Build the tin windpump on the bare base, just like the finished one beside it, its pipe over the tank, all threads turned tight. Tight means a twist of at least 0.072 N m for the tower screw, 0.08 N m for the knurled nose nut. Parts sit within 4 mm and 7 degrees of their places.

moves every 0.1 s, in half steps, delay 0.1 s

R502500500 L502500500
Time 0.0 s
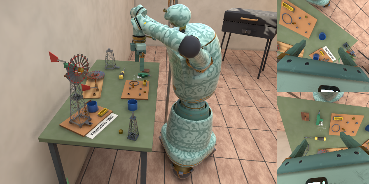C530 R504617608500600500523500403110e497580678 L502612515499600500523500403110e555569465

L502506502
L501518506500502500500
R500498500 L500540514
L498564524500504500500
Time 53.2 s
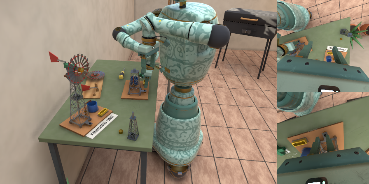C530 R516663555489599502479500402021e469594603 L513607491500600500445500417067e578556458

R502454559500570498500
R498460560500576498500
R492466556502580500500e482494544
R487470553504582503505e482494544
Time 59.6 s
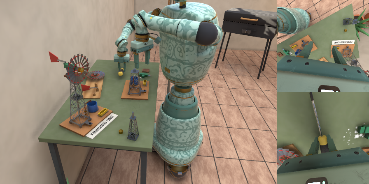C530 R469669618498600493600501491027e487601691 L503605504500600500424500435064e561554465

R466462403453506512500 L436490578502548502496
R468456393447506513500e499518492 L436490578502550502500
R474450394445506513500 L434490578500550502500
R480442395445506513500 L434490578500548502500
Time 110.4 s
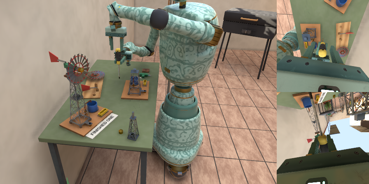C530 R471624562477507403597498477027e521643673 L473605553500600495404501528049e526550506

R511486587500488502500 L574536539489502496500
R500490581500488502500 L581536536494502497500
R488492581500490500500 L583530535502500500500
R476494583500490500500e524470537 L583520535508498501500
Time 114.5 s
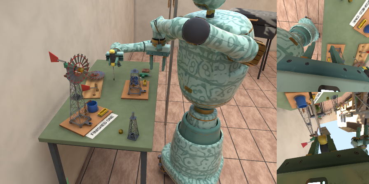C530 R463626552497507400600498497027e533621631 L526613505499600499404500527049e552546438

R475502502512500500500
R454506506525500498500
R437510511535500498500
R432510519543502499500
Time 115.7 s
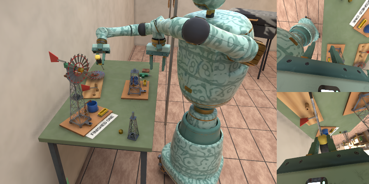C530 R440635572498578437600498494027e510591632 L526613505499600499404500527049e552546438

R525526577547500498500
R533526581549500498500
R537526581549500498500
R543528580547500498500
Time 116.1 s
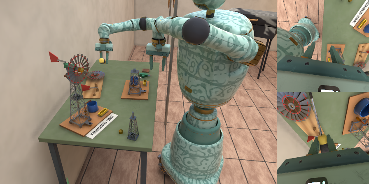C530 R445641588498595468600500494027e513581636 L526613505499600499404500527049e552546438

R549530581543500497500
R553530582533500498500
R557534581525500498500
R560540575514500498500
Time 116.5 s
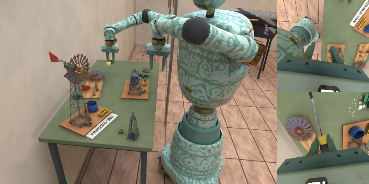C530 R455648605499600495600500493027e517567639 L526613505499600499404500527049e552546438

R561546569506500499500
R555552560
R546558549
R535560532
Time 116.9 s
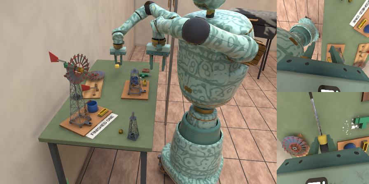C530 R467659619500600499600500493027e521560640 L526613505499600499404500527049e552546438

R521556518
R511540508
R504522503502502500500
R500510500
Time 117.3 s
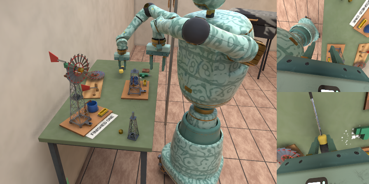C530 R471670622500600499600500493027e520564640 L526613505499600499404500527049e552546438

R500502498500500500500
hold
R502498500
hold
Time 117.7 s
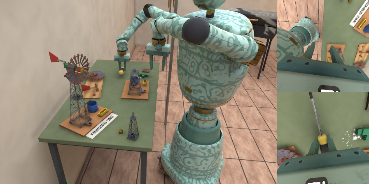C530 R471671622500600500600500492027e520565640 L526613505499600499404500527049e552546438

hold
R500498500
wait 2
R500502500
R500508500
R500514498
R501520496498500500500
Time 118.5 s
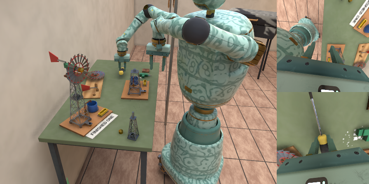C530 R471673622500600500600500492027e519566640 L526613505499600499404500527049e552546438

R501522496
R500522498
R500518500
R500512500
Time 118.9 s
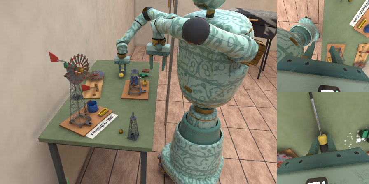C530 R471678622500600499600500492027e518570640 L526613505499600499404500527049e552546438

R500506500
R500504500
hold
hold
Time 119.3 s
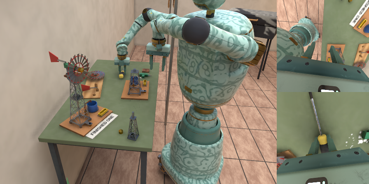C530 R470679622500600499600500492027e518571640 L526613505499600499404500527049e552546438

hold
R502498498500500500513
hold
hold
hold
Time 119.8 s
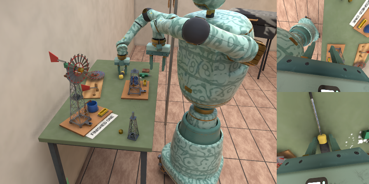C530 R471679622500600499600500492040e518571640 L526613505499600499404500527049e552546438

R500496500 L504504499
R500488500 L511510496
R500474500 L524522488
R500458500 L538536480
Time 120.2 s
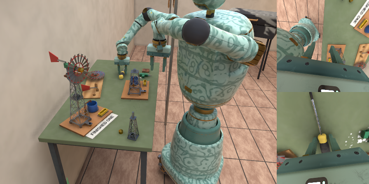C530 R470676622500600499600500492040e518569640 L528616504499600499404500527049e553547437

R498448489500498500500 L549550474
R495448471498494500500 L558560471
R493456448496488501500 L560560472
R489466423496484501500 L555554473
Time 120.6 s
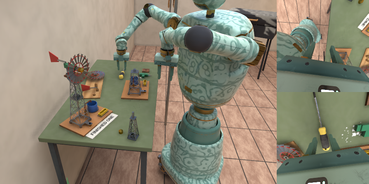C530 R469666616500600498600500497040e520563640 L539627498499600499404499527049e554552430

R488474405496480501497 L544544479
R488478394494478501500 L529530485
R490480391494478501500 L515516493
R497480390494478501500 L507504497
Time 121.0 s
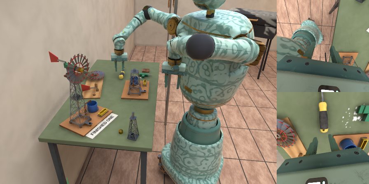C530 R467661595499600494599501512037e517571639 L546634495499600499404499527049e555556427

R501480391495478503500
R503478389495478503500 L502498500
R507478388495478503500e468580464
R511480388496476501497
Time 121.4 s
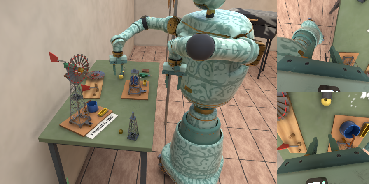C530 R468656572499600491596504528037e512588634 L546634495499600499404500527049e555556427

R513480391498476502500
R516480393498478502500
R518480394497480504500
R520480394497480504500
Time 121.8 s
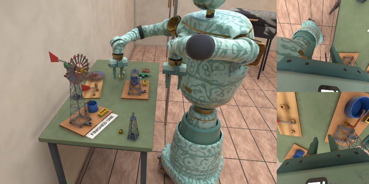C530 R471652549499599489590506543034e503600621 L546634495499600499404500527049e555556427

R522480394500478502500
R524480397500478502497
R526480397500478502500e456506413
R526480397500478502500e457490409
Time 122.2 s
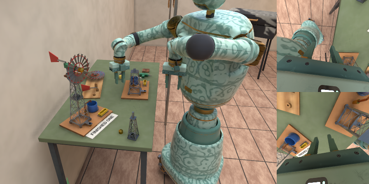C530 R476648527499599489582508557031e493605604 L546634495499600499404500527049e555556427

R528478397502480502500e459480406
R528480397502480502500e464474402
R528480397502478502500e471476400
R528480397502478502497e479472397
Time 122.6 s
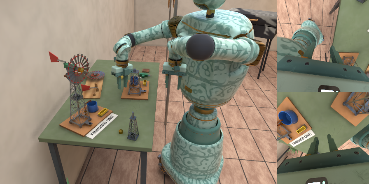C530 R482643506499600491572507569031e485600583 L546634495499600499404500527049e555556427

R530480398502478500500e486468394
R530480396504478501500
R530480396504478501500
R530480396504478501500
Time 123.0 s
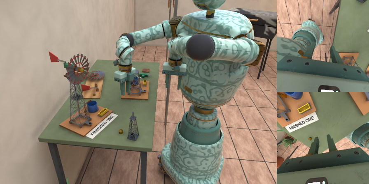C530 R488639484499600494559505580028e484594559 L546634495499600499404500527049e555556427

R530480398504478501500
R528482397504478501500
R525482401504480501500
R522484408504480501500
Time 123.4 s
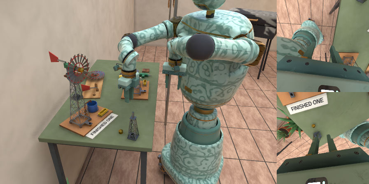C530 R494636463500600499546501589028e491587536 L546634495499600499404500527049e555556427

R517486426502484500500
R513490449500490500500
R507494473498494500500
hold
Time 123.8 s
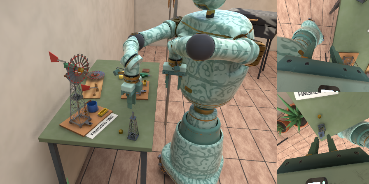C530 R497634451500600500538499593028e499583523 L546634495499600499404500527049e555556427

R500500498
R500500500500500500500
hold
hold
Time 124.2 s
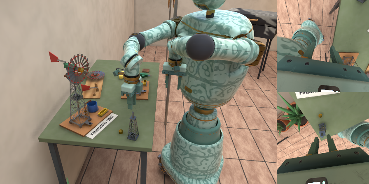C530 R497634451500600500538500593028e499583523 L546634495499600499404500527049e555556427

R502504498
R505512495
R509524493500498502500
R510532492
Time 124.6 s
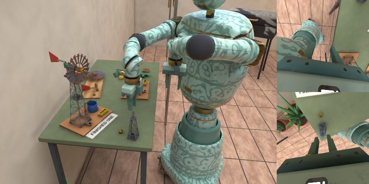C530 R498637450500600500537500593028e500585522 L546634495499600499404500527049e555556427

R507536493
R505538497500498500500
R502534500
R502528500
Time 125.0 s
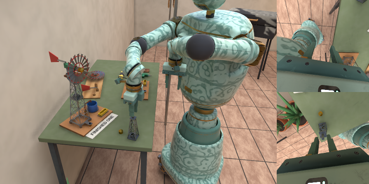C530 R499644449500600500536500593028e502589521 L546634495499600499404500527049e555556427

R502520500
R500512500
R500506500
hold
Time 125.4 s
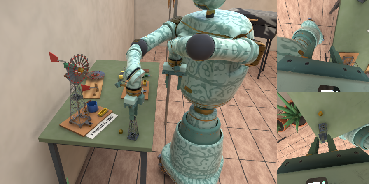C530 R499648448500600500536500593028e503591521 L546634495499600499404500527049e555556427

hold
R502498502500500500473
hold
hold
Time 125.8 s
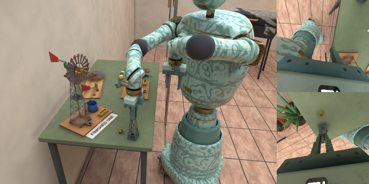C530 R499648449500600500536500593007e503591521 L546634495499600499404500527049e555556427

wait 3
R500492500
R500484500
R501468504
R502456511
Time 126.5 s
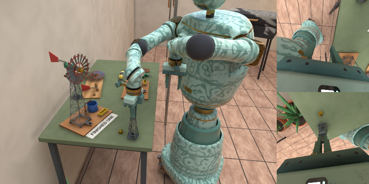C530 R499646449500600500536500593008e502589522 L546634495499600499404500527049e555556427

R501448529500496500500
R502446549500494500500
R504444572500492498500e452486567
R505446588500490498500e450484579
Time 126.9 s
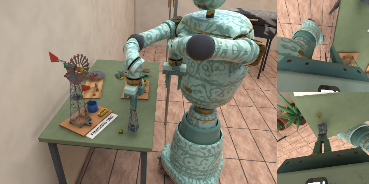C530 R499635456499600499533501594008e494585531 L546634495499600499404499527049e555556427

R506448596502488498500e453480585
R507448599502488498500e457472584
R507448599502490498500e465472585
R507448601502490498500
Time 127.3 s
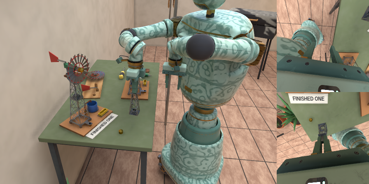C530 R500624476499600499525501597008e485580549 L546634495499600499404500527049e555556427

R507448601502488498500
R507452601502488498500
R505452598502488498500
R505454598502488498500
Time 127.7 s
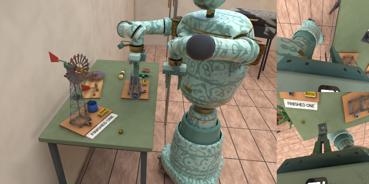C530 R501614497499600499517501598008e481574568 L546634495499600499404500527049e555556427

R505454600502488498500
R507456601502488498500
R507458601500490498500
R507460603500494498500
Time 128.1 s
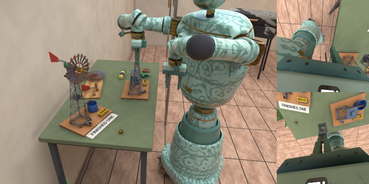C530 R502605518500600500509500600008e482569588 L546634495499600499404500527049e555556427

R504462604502496498500
R506464605
R507470603
R506478594
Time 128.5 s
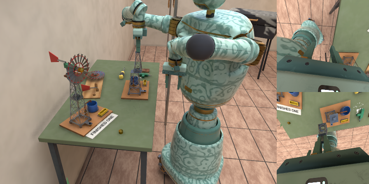C530 R503597539500600500506500600008e490566609 L546634495499600499404500527049e555556427

R504496574500500500500
R504510549
R502516525
R501516508
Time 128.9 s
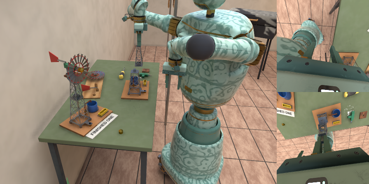C530 R503597553500600500506500600008e498567622 L546634495499600499404500527049e555556427

R500510502
hold
R502500500
R502500500
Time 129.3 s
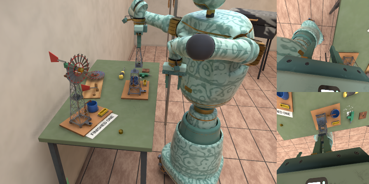C530 R503599553500600500506500600008e498568622 L546634495499600499404500527049e555556427

hold
hold
R496500499
R488500500
R478502498
